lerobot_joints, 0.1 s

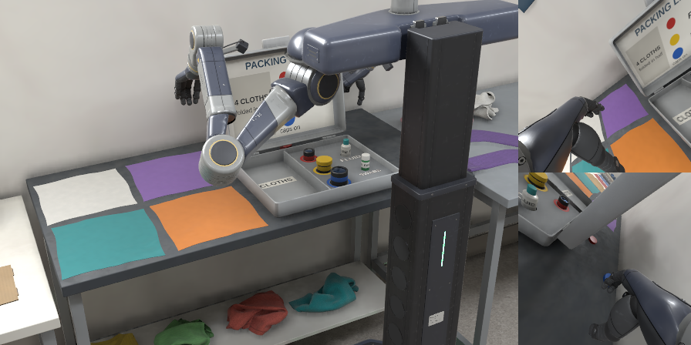R joints 39 70 -75 49 101 -71 -82, 618 -232 85, 14 -1 -99, 18 98 2, 67, tips 15 6 124, 24 87 125, 6 88 125, -10 40 66, -21 39 59. L joints 103 71 -50 121 85 -97 9, 329 400 293, 0 0 -100, -100 0 0, 96, tips 15 12 123, 21 -106 124, 4 -106 125, -13 -107 122, -28 -104 102. Torso joints 636. Base. Camera -1224 949 924, 81 -37 -45, -43 -90 -3
{"right_j1.pos": 39.1, "right_j2.pos": 69.6, "right_j3.pos": -74.7, "right_j4.pos": 48.6, "right_j5.pos": 100.8, "right_j6.pos": -70.6, "right_j7.pos": -82.0, "right_grip.pos": 69, "right_thumb_x.pos": 15.0, "right_thumb_y.pos": 6.1, "right_thumb_z.pos": 124.5, "right_index_x.pos": 23.8, "right_index_y.pos": 87.5, "right_index_z.pos": 125.3, "right_middle_x.pos": 6.0, "right_middle_y.pos": 87.8, "right_middle_z.pos": 125.2, "right_ring_x.pos": -9.6, "right_ring_y.pos": 40.3, "right_ring_z.pos": 65.7, "right_little_x.pos": -21.1, "right_little_y.pos": 39.5, "right_little_z.pos": 59.1, "left_j1.pos": 102.9, "left_j2.pos": 70.6, "left_j3.pos": -50.2, "left_j4.pos": 120.9, "left_j5.pos": 84.9, "left_j6.pos": -96.9, "left_j7.pos": 8.5, "left_grip.pos": 100, "left_thumb_x.pos": 15.1, "left_thumb_y.pos": 12.0, "left_thumb_z.pos": 123.1, "left_index_x.pos": 21.1, "left_index_y.pos": -105.7, "left_index_z.pos": 124.2, "left_middle_x.pos": 4.0, "left_middle_y.pos": -106.2, "left_middle_z.pos": 125.3, "left_ring_x.pos": -12.5, "left_ring_y.pos": -106.9, "left_ring_z.pos": 121.5, "left_little_x.pos": -28.1, "left_little_y.pos": -104.4, "left_little_z.pos": 102.2, "t1.pos": 635.6, "forward.pos": 0.0, "left.pos": 0.0, "turn_left.pos": 0.0}

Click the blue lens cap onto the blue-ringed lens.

{"right_j1.pos": 30.6, "right_j2.pos": 70.5, "right_j3.pos": -72.3, "right_j4.pos": 36.9, "right_j5.pos": 101.3, "right_j6.pos": -69.7, "right_j7.pos": -86.6, "right_grip.pos": 71, "right_thumb_x.pos": 15.0, "right_thumb_y.pos": 5.8, "right_thumb_z.pos": 124.5, "right_index_x.pos": 23.7, "right_index_y.pos": 87.7, "right_index_z.pos": 125.3, "right_middle_x.pos": 5.8, "right_middle_y.pos": 88.1, "right_middle_z.pos": 125.2, "right_ring_x.pos": -9.6, "right_ring_y.pos": 40.1, "right_ring_z.pos": 64.9, "right_little_x.pos": -20.9, "right_little_y.pos": 39.5, "right_little_z.pos": 59.2, "left_j1.pos": 102.9, "left_j2.pos": 70.6, "left_j3.pos": -50.1, "left_j4.pos": 120.9, "left_j5.pos": 84.9, "left_j6.pos": -96.9, "left_j7.pos": 8.5, "left_grip.pos": 100, "left_thumb_x.pos": 15.1, "left_thumb_y.pos": 12.0, "left_thumb_z.pos": 123.1, "left_index_x.pos": 21.1, "left_index_y.pos": -105.7, "left_index_z.pos": 124.2, "left_middle_x.pos": 4.0, "left_middle_y.pos": -106.2, "left_middle_z.pos": 125.3, "left_ring_x.pos": -12.5, "left_ring_y.pos": -106.9, "left_ring_z.pos": 121.5, "left_little_x.pos": -28.1, "left_little_y.pos": -104.4, "left_little_z.pos": 102.2, "t1.pos": 635.6, "forward.pos": 0.1, "left.pos": 0.0, "turn_left.pos": 0.0}
